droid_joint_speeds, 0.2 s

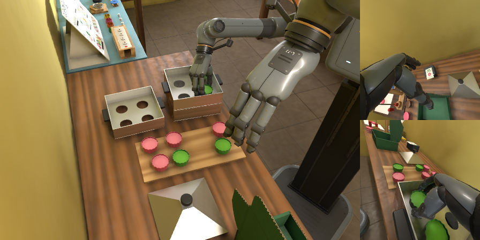R joints -41 25 41 122 85 -75 -39, 265 -471 91, 3 28 -96, 96 25 10, 49, tips 16 14 124, 26 79 125, 6 79 125, -13 42 57. L joints 107 34 -68 69 -105 87 -122, 602 -79 471, 0 0 -100, -100 0 0, 96, tips 17 13 122, 29 -106 123, 6 -107 125, -18 -107 121. Torso joints 716. Base. Camera 948 88 840, -48 -49 -72, -72 70 0

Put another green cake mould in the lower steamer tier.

[0.01, 0.00, -0.01, -0.02, 0.00, 0.00, -0.01, 0.65, -0.006, -0.055, 0.009, 0.004, 0.028, 0.004, 0.000, 0.023, 0.006, -0.001, 0.007, -0.001, 0.00, -0.01, 0.00, -0.01, 0.00, 0.00, 0.00, 0.00, 0.000, 0.000, 0.000, 0.000, 0.000, 0.000, 0.000, 0.000, 0.000, 0.000, 0.000, 0.000, 0.000, 0.000, 0.000, 0.00]
